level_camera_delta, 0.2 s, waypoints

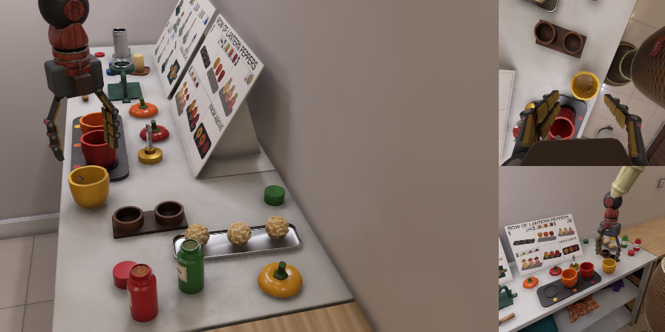R -311 501 884, 0 100 1, -80 1 -60, 94. Camera 630, 2 52 85, 100 -4 0

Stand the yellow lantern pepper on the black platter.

R502508486499502499500
